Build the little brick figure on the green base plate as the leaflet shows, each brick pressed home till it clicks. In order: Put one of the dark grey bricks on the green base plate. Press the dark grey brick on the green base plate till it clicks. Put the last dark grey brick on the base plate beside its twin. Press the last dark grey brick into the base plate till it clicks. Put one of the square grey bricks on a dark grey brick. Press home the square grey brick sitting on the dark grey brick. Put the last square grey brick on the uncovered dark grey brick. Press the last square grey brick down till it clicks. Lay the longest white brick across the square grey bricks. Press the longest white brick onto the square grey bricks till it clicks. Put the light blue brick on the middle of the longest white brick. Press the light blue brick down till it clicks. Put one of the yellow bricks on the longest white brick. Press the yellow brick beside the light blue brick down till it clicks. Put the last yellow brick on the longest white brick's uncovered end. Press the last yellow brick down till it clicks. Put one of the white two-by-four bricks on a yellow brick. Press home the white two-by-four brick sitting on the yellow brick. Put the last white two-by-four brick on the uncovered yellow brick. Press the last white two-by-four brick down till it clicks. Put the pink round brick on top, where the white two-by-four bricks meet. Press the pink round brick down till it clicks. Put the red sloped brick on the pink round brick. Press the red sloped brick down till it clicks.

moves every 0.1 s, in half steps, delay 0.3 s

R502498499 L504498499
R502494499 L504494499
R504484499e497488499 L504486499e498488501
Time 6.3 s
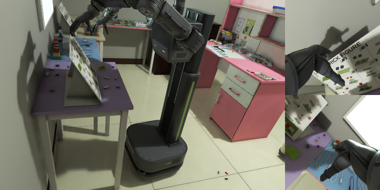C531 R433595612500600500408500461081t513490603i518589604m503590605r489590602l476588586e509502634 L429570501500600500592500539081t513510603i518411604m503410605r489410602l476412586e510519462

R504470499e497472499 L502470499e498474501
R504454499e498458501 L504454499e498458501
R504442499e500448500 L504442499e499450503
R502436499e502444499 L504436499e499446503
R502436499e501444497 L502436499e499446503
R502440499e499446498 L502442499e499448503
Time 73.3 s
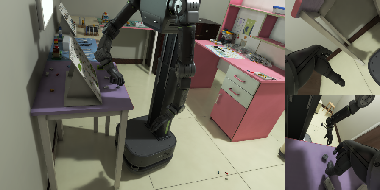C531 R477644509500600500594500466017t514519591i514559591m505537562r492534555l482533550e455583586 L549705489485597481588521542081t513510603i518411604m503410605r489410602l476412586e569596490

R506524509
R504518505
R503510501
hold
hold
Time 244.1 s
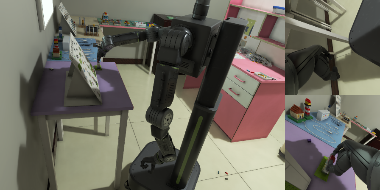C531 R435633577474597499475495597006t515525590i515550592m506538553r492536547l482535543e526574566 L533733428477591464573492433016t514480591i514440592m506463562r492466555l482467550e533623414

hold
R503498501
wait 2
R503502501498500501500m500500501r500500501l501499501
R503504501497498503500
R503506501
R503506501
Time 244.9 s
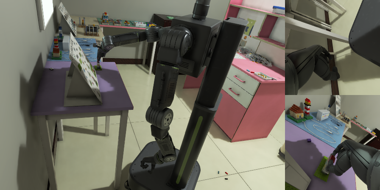C531 R435634577474597499475495597006t515525590i515550592m506537556r492535550l482534545e526574566 L533733428477591464573492433016t514480591i514440592m506463562r492466555l482467550e533623414

R501506502
R501504502
hold
R501502502
Ri501496498
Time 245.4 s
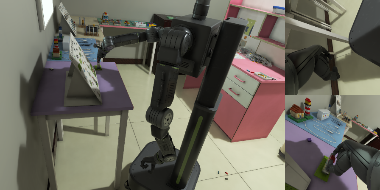C531 R435635577473596497474496596006t515525590i515550592m506537557r492535551l482533546e526575566 L533733428477591464573492433016t514480591i514440592m506463562r492466555l482467550e533623414

R502502499t500503499m500500499r500500499l500501499
R504502500i501495498m500500498
Rt500504499r499501498
Ri501494497m500500498l500501498
R503502501m500500498r500501498
hold
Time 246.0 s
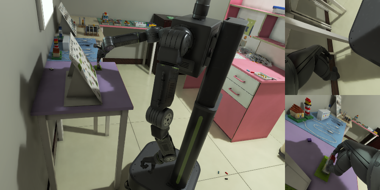C531 R435635577473596497474496596006t515526590i515550592m506537555r492535550l482534545e526575566 L533733429477591464573492433016t514480591i514440592m506463562r492466555l482467550e533623414

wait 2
R503500501
R503498501
R502498499
R501498497498500501500
R501500497t500502499i501496498
R501502497t500501500i500497499m500500501r500500501l500499501
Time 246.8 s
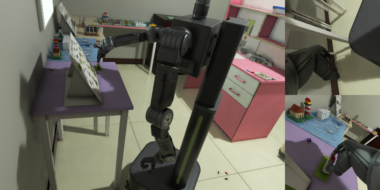C531 R435635578473596497474496596006t515526590i515550591m506537553r492536548l482535543e527575567 L533733428477591464573492433016t514480591i514440592m506463562r492466555l482467550e533623414

Rm500500502r500499502l500499502
R502504499m500500503
R504504499t500502499
Rt500503499i501496498
Rm500500499
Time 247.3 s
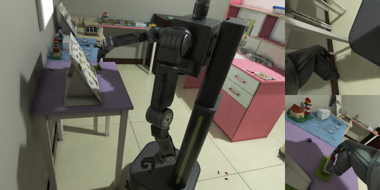C531 R435635577473596496474496597006t515525590i515550592m506537555r492535549l482534545e526575566 L533733428477591464573492433016t514480591i514440592m506463562r492466555l482467550e533623414

Rt500503499i501495498r500500499l500500499
R502502499t500504499m500500498r500501498l500501499
R500502500m500500498l500501498
hold
Rr499500499
R502502499
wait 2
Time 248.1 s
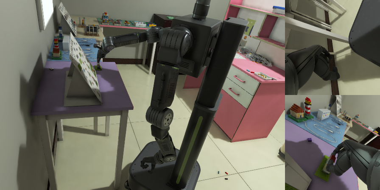C531 R435635577473596496474496596005t515526590i515550591m506537554r491536547l481535543e526575566 L533733428477591464573492433016t514480591i514440592m506463562r492466555l482467550e533623414

R502500499
R502498499501500502500
R502498499500500504500
R502498499498500505500
R502500499498500505500
R502502499t500503499m500501499
R502504499t500501500i500497499m499500500r500500501l501500501
Rt500502499i501496498m500500501
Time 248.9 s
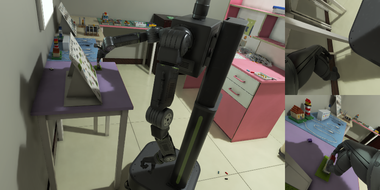C531 R435635577470595495474497597006t515526590i515550592m506537554r491536547l481535543e527576567 L533733429477591464573492433016t514480591i514440592m506463562r492466555l482467550e533623414

R503504501500498500500t500503499
R503504501500496500500i501495498m500500501
R500502500500500500500t500504499
R500502500500506500500m500500499r500500499
R501502497500502500500l500500499
R501504497500496500500
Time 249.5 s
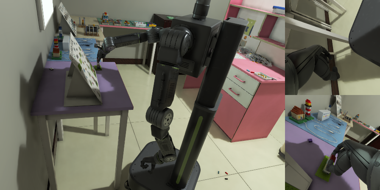C531 R435635577470595495473497596006t515526590i516550591m506537554r491536548l482535544e528576568 L533733428477591464573492433016t514480591i514440592m506463562r492466555l482467550e533623414

R504504499500498500500
R504504500500506500500
R504504500500506500500
R502504499500500500500
hold
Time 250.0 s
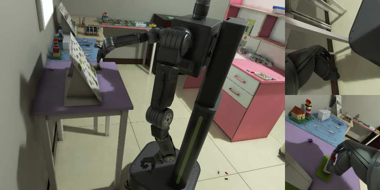C531 R435635577470595495474497596006t515526590i515550591m506537553r491536548l482535543e527576567 L533733429477591464573492433016t514480591i514440592m506463562r492466555l482467550e533623414

hold
hold
R502500499
hold
hold
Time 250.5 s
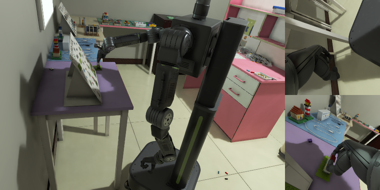C531 R435635577470595495474497597006t515526590i515550591m506537553r491536548l482535543e527576567 L533733429477591464573492433016t514480591i514440592m506463562r492466555l482467550e533623414

hold
R502498499
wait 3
Rm500500499r500501499
Rt500502499i500497499
R503502501t500499500i500500499m500500501r500499500
R503504501i500501500m500500501r500499501
Rt500498500i500502500
Rt500497500i500502500
Rt500496500i500504500
Rt499495500i499507500m500499503r500499502l500500501
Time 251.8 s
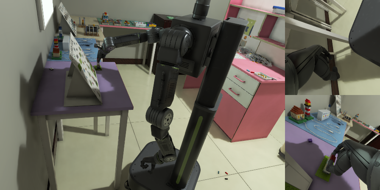C531 R435636577470595495474497597008t515524590i515551591m506537554r491535548l482535543e528576567 L533733428477591464573492433016t514480591i514440592m506463562r492466555l482467550e533623414

Rt499497500m500499506r500498503l501498504
Rm500499506r500499505l500499503
Rm500500505l501498503
R500498500r500499503l501499502
Rm500500502r500500502l501499502
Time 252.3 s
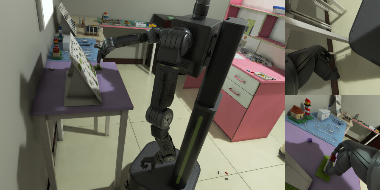C531 R435636577470595495474497597016t514519590i514559591m506536559r491534551l482533546e528576567 L533733428477591464573492433016t514480591i514440592m506463562r492466555l482467550e533623414

R502496499r500500502
R502494499l500500501
R502484499501500491500l500500501
R499470498502500478500l500500501
R503466490504500468500
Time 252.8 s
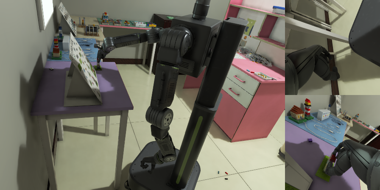C531 R435636577470595495474497597016t514519590i514559591m506536562r492533555l482532548e528576567 L533733428477591464573492433016t514480591i514440592m506463562r492466555l482467550e533623414

R505474481506500465500
R511486474506500467500
R513496473504500468500
R511504478503500475500
R508512488
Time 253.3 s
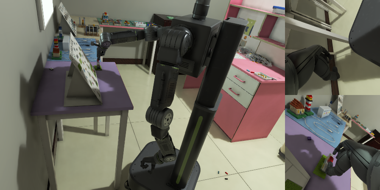C531 R436631575489599498474499597016t514519590i514559591m506536562r492533555l482532549e522572560 L533733428477591464573492433016t514480591i514440592m506463562r492466555l482467550e533623414

R505520496
R506524500
R506530500
R506536500t500500501i499502503
R506538498
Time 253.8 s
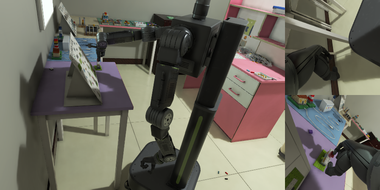C531 R437633572500600500474500597016t514519590i515558589m506536562r492533555l482532549e518571552 L533733428477591464573492433016t514480591i514440592m506463562r492466555l482467550e533623414

R506540498i499502506
R507536495i498503507
R507528495i498503509
R507520495i498503510
R507508495i498503510
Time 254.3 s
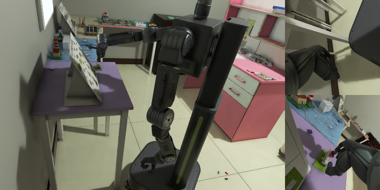C531 R438634572498600502474497597016t514519591i515558586m506536562r492533555l482532549e518572550 L533733428477591465573493433016t514480591i514440592m506463562r492466555l482467550e533623415

R506498498
R505488496
R506486498
hold
hold
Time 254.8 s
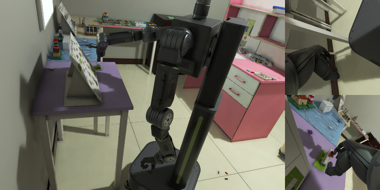C531 R438632572499600501474499596016t514519591i514559594m506536562r492533555l482532549e519571554 L533733428477591464573492433016t514480591i514440592m506463562r492466555l482467550e533623414

Ri500501500
Ri501498496
Ri501498495
hold
R503484501t500497499i500503498
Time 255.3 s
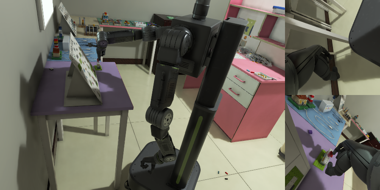C531 R438631572500600500474501597017t514519591i513561595m506536562r492533555l482532549e519571555 L533733428477591464573492433016t514480591i514440592m506463562r492466555l482467550e533623414

R503460501t498491500i499509499e499472518
R505430496t499486505i499514505e501436534
R516410487t499485510i499517512e502400547
R532402478t500485512i500517512e505374550
R549406472t501485508i500512507e513364542
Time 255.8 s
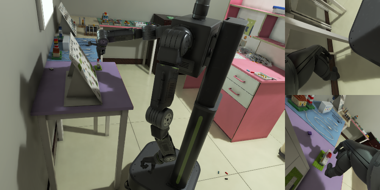C531 R438625571500600500474500597029t513511592i513568593m506536562r492533555l482532549e519567558 L533733428477591464573492433016t514480591i514440592m506463562r492466555l482467550e533623414

R559412465t501488503e517370532
R564418461t500494500i500503500e523378521
R559438464i500502499e522404511
R545472473t499499500e514440503
R529498482e503472497
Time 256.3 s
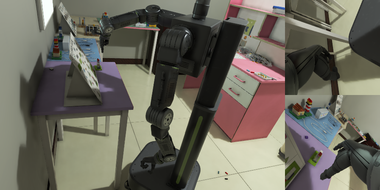C531 R446606565499600500474500596059t513490604i513587604m506536562r492533555l482532549e522540567 L533733428477591464573492433016t514480591i514440592m506463562r492466555l482467550e533623414

hold
R507504495
hold
hold
hold
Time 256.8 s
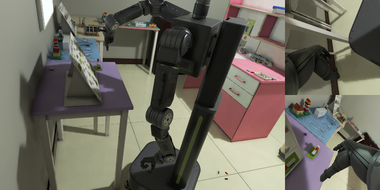C531 R452603561500600500474500597059t513489603i513585605m506536562r492533555l482532549e524532567 L533733428477591464573492433016t514480591i514440592m506463562r492466555l482467550e533623415

hold
hold
hold
hold
hold
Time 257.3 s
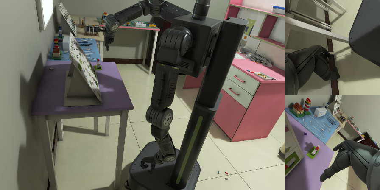C531 R452603561500600499474501597059t513489603i513585605m506536562r492533555l482532549e524532567 L533733428477591464573492433016t514480591i514440592m506463562r492466555l482467550e533623415

hold
hold
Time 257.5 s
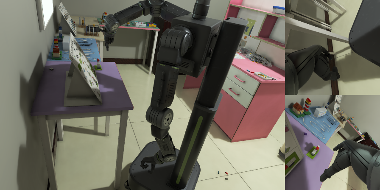C531 R452603561500600499474501597059t513489603i513585605m506536562r492533555l482532549e524532567 L533733428477591464573492433016t514480591i514440592m506463562r492466555l482467550e533623415

hold
hold
hold
hold
hold
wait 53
done
